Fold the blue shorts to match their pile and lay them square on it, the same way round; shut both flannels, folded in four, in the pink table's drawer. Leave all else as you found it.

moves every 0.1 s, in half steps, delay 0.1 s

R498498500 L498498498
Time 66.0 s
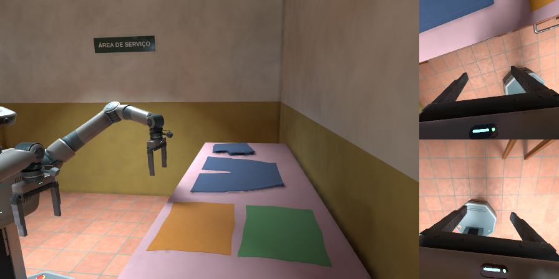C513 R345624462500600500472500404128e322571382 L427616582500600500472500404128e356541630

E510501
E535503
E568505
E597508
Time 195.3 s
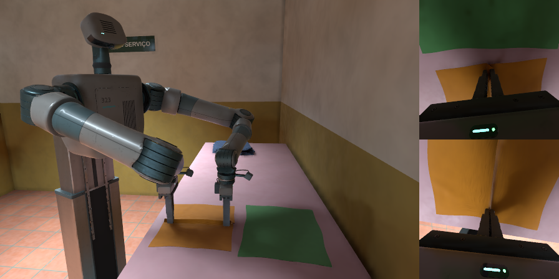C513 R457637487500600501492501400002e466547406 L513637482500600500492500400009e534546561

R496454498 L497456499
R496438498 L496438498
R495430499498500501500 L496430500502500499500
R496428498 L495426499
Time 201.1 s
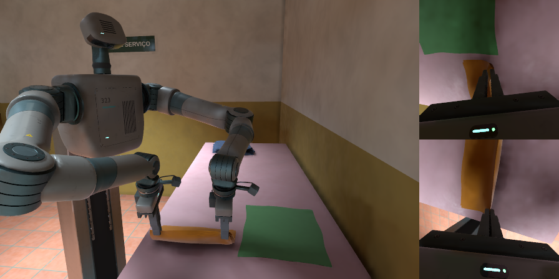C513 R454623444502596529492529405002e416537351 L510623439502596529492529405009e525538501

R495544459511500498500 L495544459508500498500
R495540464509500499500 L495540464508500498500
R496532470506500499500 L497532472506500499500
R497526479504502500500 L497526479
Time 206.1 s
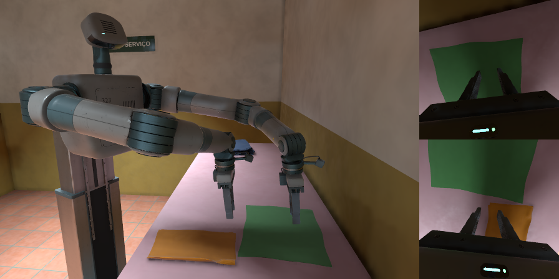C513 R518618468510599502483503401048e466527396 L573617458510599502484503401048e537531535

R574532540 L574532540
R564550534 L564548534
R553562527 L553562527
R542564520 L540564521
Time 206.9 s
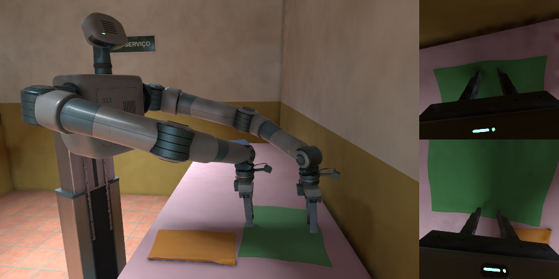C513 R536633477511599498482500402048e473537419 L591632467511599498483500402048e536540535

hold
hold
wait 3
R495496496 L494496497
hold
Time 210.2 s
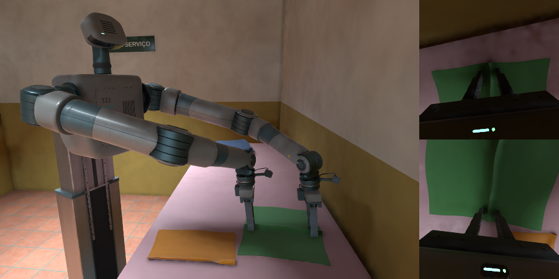C513 R537637477512599498482500402034e473541421 L592636467512599498483500402035e535543533

hold
R498504497500500500494 L498504501500500500494
hold
R496502498
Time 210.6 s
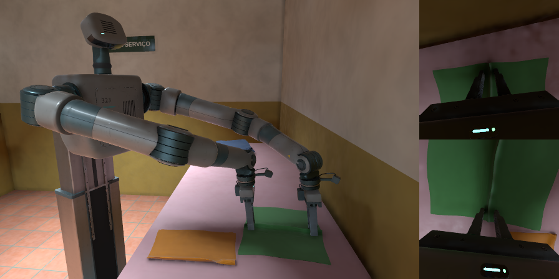C513 R537637477511599498482500402029e473541421 L592636467512599498483500402029e535543533

hold
R496504498500500500494 L497504502502500499494
hold
hold
L497504502500500500500
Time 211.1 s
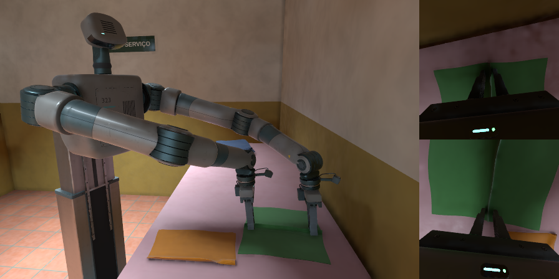C513 R537637477511599498482501402023e473541421 L592636467512599498483500402023e535543533

R497504499500500500493 L497504502500500500494
hold
hold
hold
R496502498500500500494 L498504501500500500493
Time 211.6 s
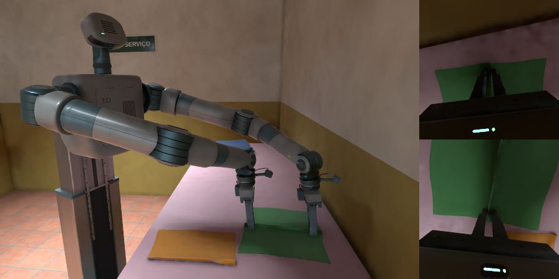C513 R537637477511599498482501402016e473541421 L592636467512599498483500402017e535543533

hold
R498504497
hold
R497504499500500500497 L497504502500500500497
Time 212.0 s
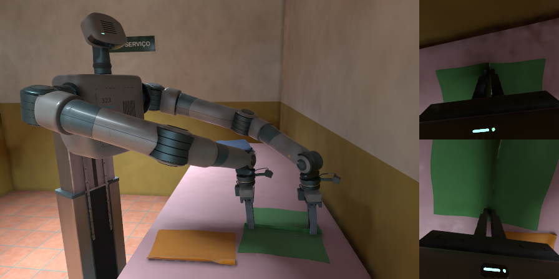C513 R537637477511599499482501402010e473541421 L592636467511599498483500402011e535543533

R497504499499500498497 L497504502500500500497
hold
L497506502
R496504498500500500495 L497506502502500499495
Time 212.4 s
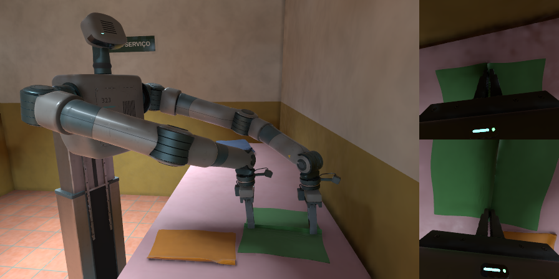C513 R537637477512599498482500402006e473541421 L592636467511599498483500402006e535543533

L497504502
hold
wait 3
R496490498 L498492504
R496474498498500501500 L498476504
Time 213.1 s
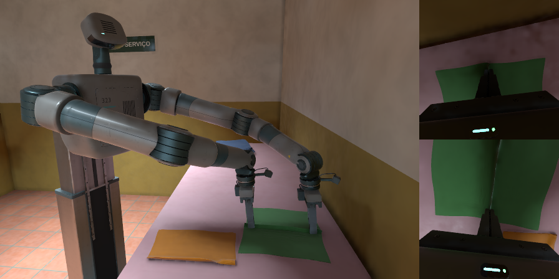C513 R537637477512599498482501402002e473541421 L592636467512599498483500402002e535543533

R496452498 L498454504
R496432500 L495432503
R494422501 L494420501
R494420501 L494418501
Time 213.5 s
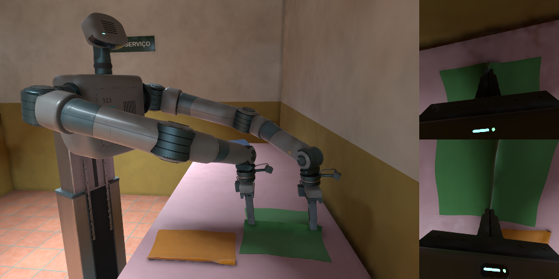C513 R537631477512599498482500402002e473536419 L592631467512599498483501402002e536539535

R496420498 L496418500
R496420498 L496420500500500500500
R497420499 L497420499
R497420499 L496420500
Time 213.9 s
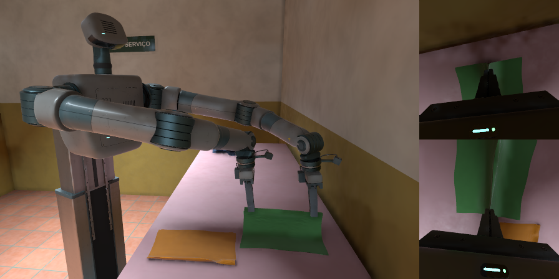C513 R536618477512599498482500402002e474528417 L592618467512599498483500402002e538532539

R496420500 L496418500
R496418500 L496420500
R496420500 L497420499
R494422501 L493422500
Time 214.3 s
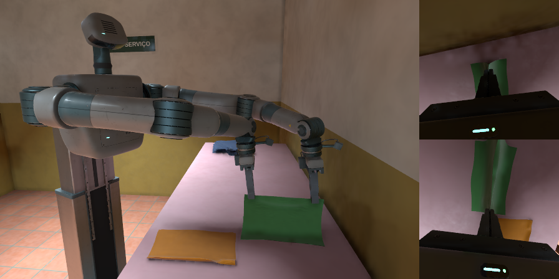C513 R536605477511599498482500402002e474520415 L591605467512599498483500402002e539526541

R476434507 L475432505500502500500
R457446514500502500500 L456444512
R439460519 L437460516
R429472521 L430472518500502500500
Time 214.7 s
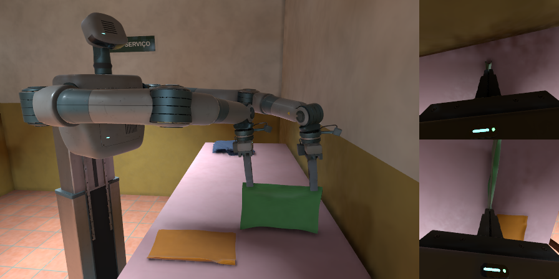C513 R534594478512599498482500402002e474513413 L589594468512599498482500402002e539520544

R425482523500502500500 L423482520
R424490524 L423492520501504502500
R424496524501504502500 L421496519
R424498524 L421498519
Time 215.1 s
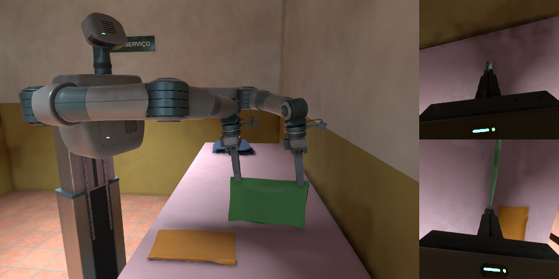C513 R522590482512599497481500402002e473510411 L577590471513599498481500402002e540518553

R423498522 L421498519498502501500
R421498523500502500500 L422498521
R421498523500504500500 L422498521501504502500
R422498525 L422498521
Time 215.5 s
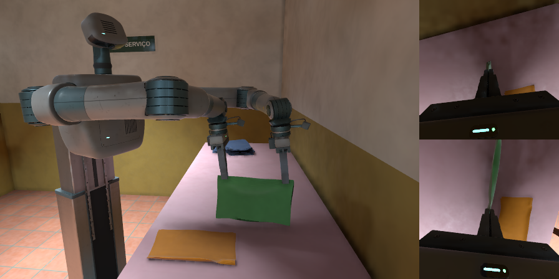C513 R510590486512599497479500402002e472509409 L565590474513599497479500402002e539518560

R427498522 L425498519
R433500521 L433498516500502500500e498496520
R445500516501502502500 L443498513
R457498514 L457498509
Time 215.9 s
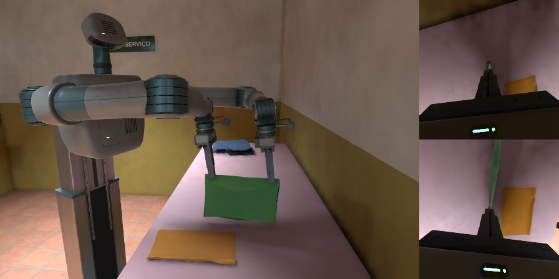C513 R498590489512599497478500402002e473508410 L553590478512599498478500402002e539518564

R472498507 L473498505
R486498504 L485498502
hold
hold
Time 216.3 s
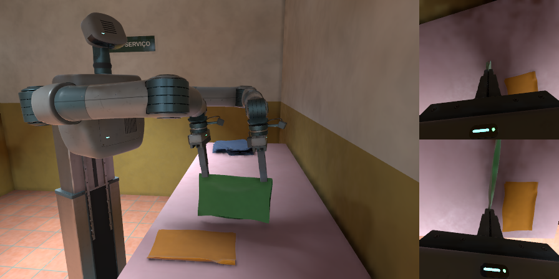C513 R493590491511599497477500403002e473508411 L548590479512599497478500403002e538517565

hold
B499500500
B492503503
B481509508
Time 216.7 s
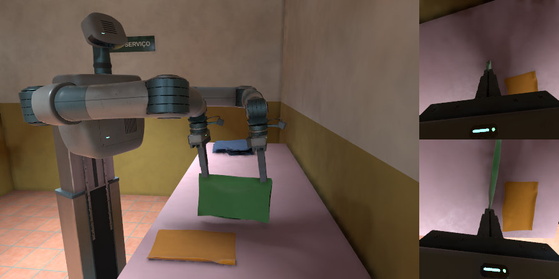C513 R493590491511599497477500403002e473508411 L548590479512599497478500403002e538517565

B468515513
B458520518
B450524521
B445526523
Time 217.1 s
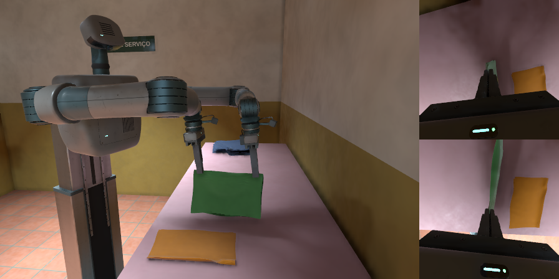C513 R486590506511599498481500402002e468508426 L541591496512599498481500402002e528517583

B445526523
B448524522
B454521519
B462518516
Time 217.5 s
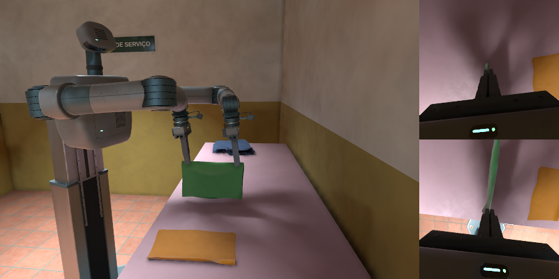C513 R470590535511599498488499401002e459508453 L526590529512599498488500401002e508517613

B473513512
B486507507
hold
hold
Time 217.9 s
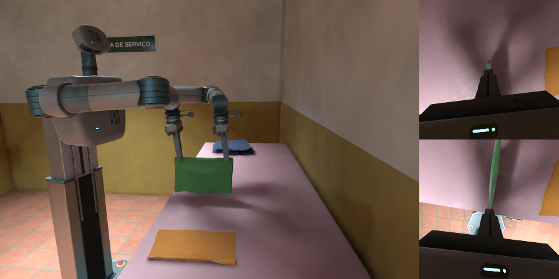C513 R461590550512599498491499400002e453508466 L517590545513599498491500400002e496517628

hold
L495496504500500500500
hold
hold
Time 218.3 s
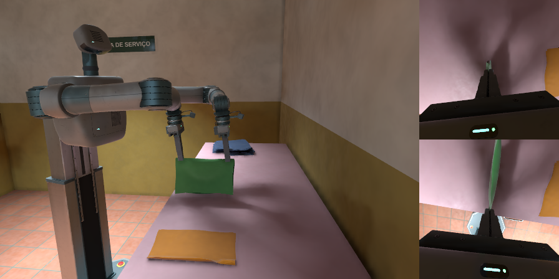C513 R462590548511599499491500400002e453508466 L518591544512599499491500400002e496517628

hold
hold
hold
L497498497
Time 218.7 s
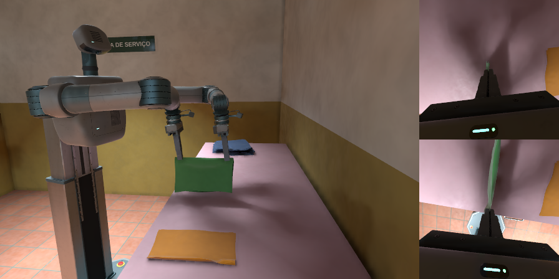C513 R462590549511599499491500400002e453508467 L517590545512599499491500400002e496517629

hold
hold
hold
hold
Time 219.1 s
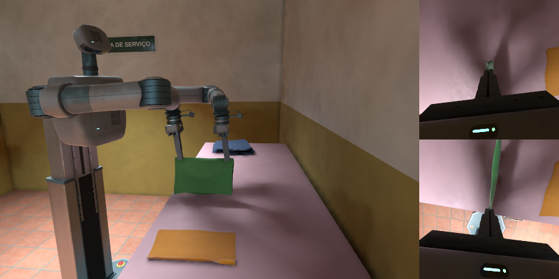C513 R462590549511599499491500400002e453508467 L517591545512599499491500400002e496517629

hold
hold
hold
hold
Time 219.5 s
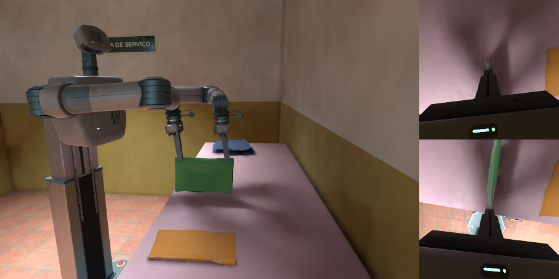C513 R462590549511599499491500400002e453508467 L517591545512599499491500400002e496517629

hold
hold
hold
hold
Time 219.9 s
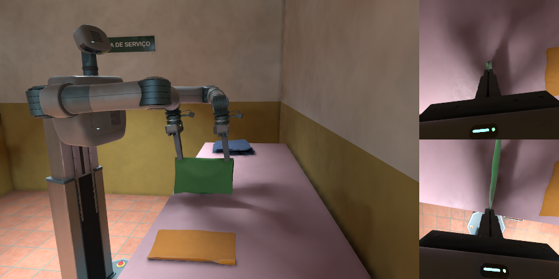C513 R462590549511599499491500400002e453508467 L517591545512599499491500400002e496517629

hold
hold
hold
hold
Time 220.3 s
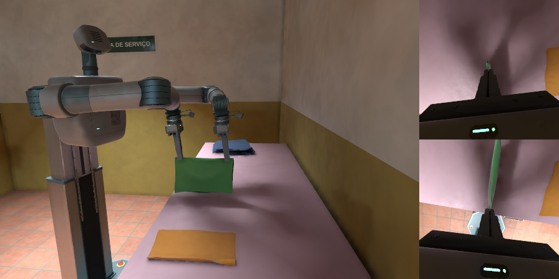C513 R462590549511599499491500400002e453508467 L517591545512599499491500400002e496517629

hold
hold
hold
hold
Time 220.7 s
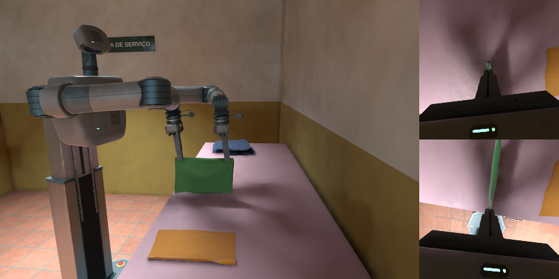C513 R462590549511599499491500400002e453508467 L517591545512599499491500400002e496517629

hold
hold
hold
hold
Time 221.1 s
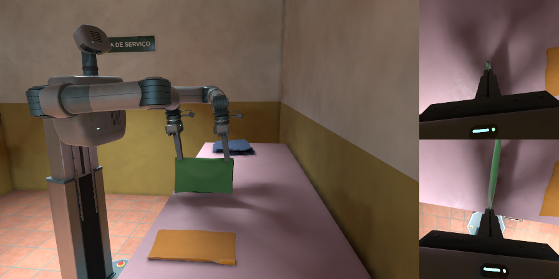C513 R462590549511599499491500400002e453508467 L517591545512599499491500400002e496517629

hold
hold
hold
hold
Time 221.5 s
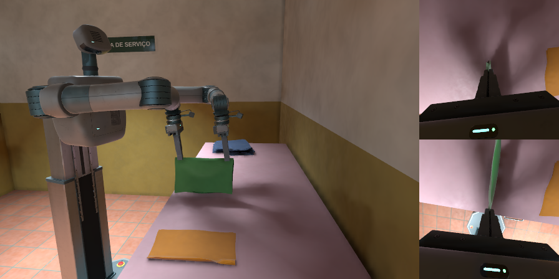C513 R462590549511599499491500400002e453508467 L517591545512599499491500400002e496517629

hold
hold
R494508492502500499500 L496508491
R493520483 L495518483502500499500
R492534471506498498500 L492530471504500500500
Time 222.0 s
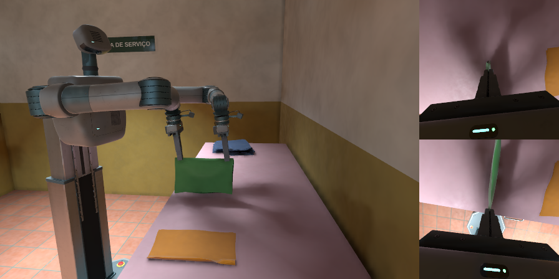C513 R461591549512599499491500400002e453508466 L517591544512599499491500400002e496517629

R490542461506498498500 L492538460506498500500
R490542450508498499500 L492540449508498499500
R491538445508500499500 L493538445507500497500
R491534441511500500500 L493532440509500496500
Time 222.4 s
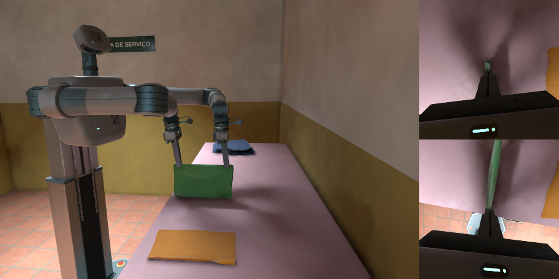C513 R461597542513599503492504400002e451513459 L517598538512599503492504400002e498520621

R492530438510500498500 L492528438510500498500
R491528437510500498500 L491526437510500498500
R491526437508500499500 L491526437508500499500
R491528437509500501500 L491528437508500499500
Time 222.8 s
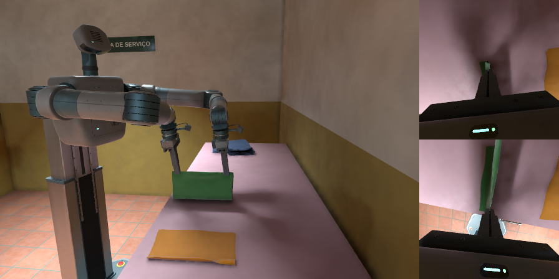C513 R460603532513599508492509401002e447518446 L516603528513599508492509401002e500523607

R492530438509500501500 L492528438510500498500
R493532440511500500500 L493532440510500498500
R491534441513500499500 L492534443512500497500
R491536441512500497500 L492536443512500497500
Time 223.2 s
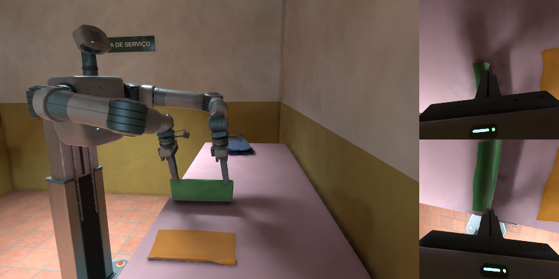C513 R459608522513598514492515401002e440522433 L515608517513598514492515401002e500526593

R492538443512500497500 L492536443512500497500
R494538444512500497500 L494536444510500498500
R493540447513500499500 L493538447510500498500
R493540447511500500500 L494540448512500497500
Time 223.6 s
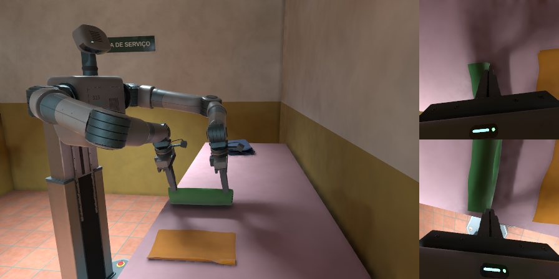C513 R458615513514597521492522403002e431528421 L514614508514597520492521403002e498529579

R494542448511500500500 L494540448512500497500
R494542448510500498500e442524448 L494542448512500497500
R495544450512500497500e441522451 L492544449510500498500
R493546451512500497500 L493544451510500498500
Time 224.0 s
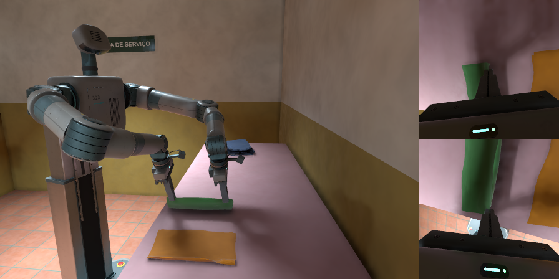C513 R457622504514595527492528404002e421533411 L513622499514595527492528404002e493534564

R494546453513500499500 L494544453510500498500
R495544457511500500500 L493544457510502498500
R496542463508500499500 L496540463507502497500
R497534471506500500500 L497534471506500498500
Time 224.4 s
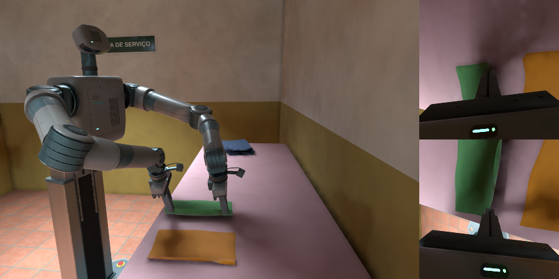C513 R457629496515593533492534406002e411537404 L513629491515593533492534406002e486539550

R495526478506500498500 L498524479504500498500
R497514488 L497514488
R498506496502500499500
hold
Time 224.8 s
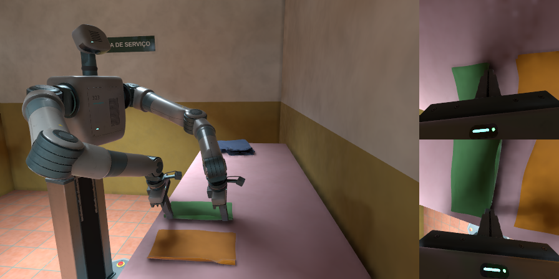C513 R456634492516592536493537407002e406539401 L512634487515592535493537407002e480543542

R499500503
hold
L499498503502500499500
hold
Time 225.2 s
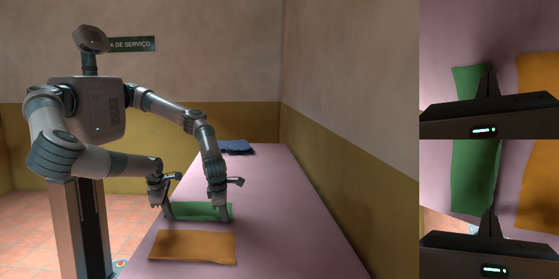C513 R456634492515592536493537408002e406540401 L512634487515592535492536407002e480543541

hold
hold
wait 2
R500498506 L500498506
R501498508 L501498508
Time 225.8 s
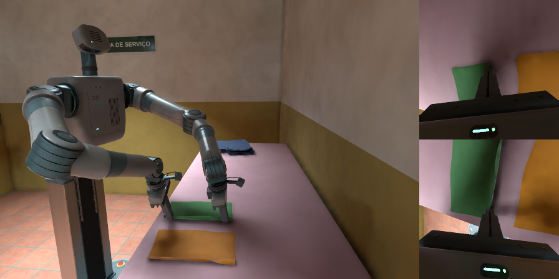C513 R456634492515592536493537408002e406540401 L512634487515592536493537407002e479543541

hold
hold
hold
hold
R497498503500500500512 L497496503500500500512
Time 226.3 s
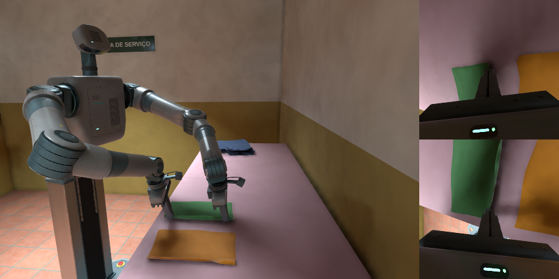C513 R457634493515592536493537408002e407540401 L513634488515592536493537407002e480543541

hold
hold
hold
R498496501500500500510 L499496503500500500510
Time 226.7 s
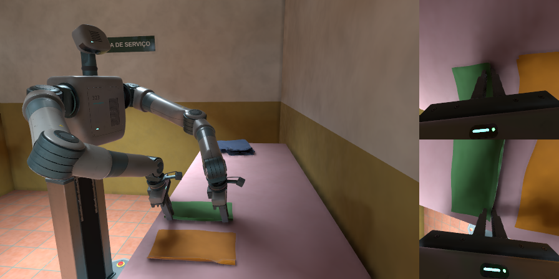C513 R456634493515592536493537408014e407540401 L513634488515592536493537408014e480543541

R497494499 L498494501
R498486490498500501506 L496486491498500501506
R496476476 L495474476
R495454466494500502506 L493454466494500502506
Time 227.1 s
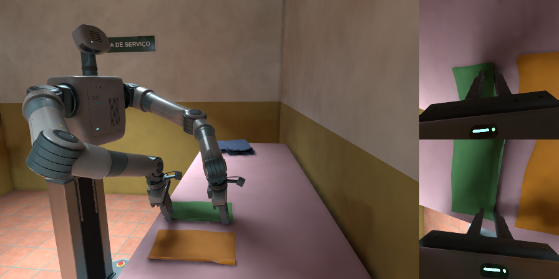C513 R456633492515592536492537408030e406539401 L513633487515592536493537407030e479543541

R492428464490500502500 L495426466491500504500
R492410471487502505500 L498408473486498503500
R492402481485504506500e510424494 L500402485483496505500
R491414484489512509500e510432498 L501418497483490505500
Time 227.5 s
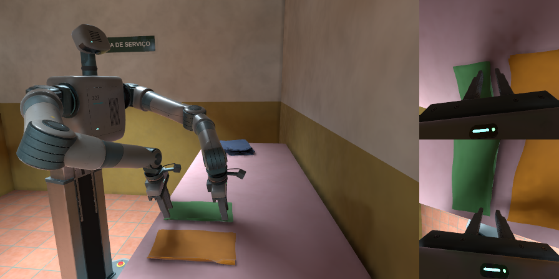C513 R456624486514594532492533406036e404531397 L512623481514594532492533406036e480537540

R491434482496524510500e494452492 L499440509483484505500
R490456470501534513500e479468485 L499458518484478504500
R488468460505540513500 L496470528484476504500
R488472449505542513500 L495474536486476503500
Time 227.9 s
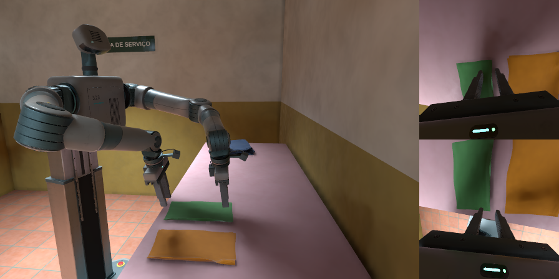C513 R454612483512596527480529406036e404522396 L512612482510597523499524403036e486531548

R487476441505542513500 L496480547486476503500
R486478434505542513500 L496482554486474503500
R486482428505542513500 L496484558484474504500
R487484425505542511500 L496486558484474504500
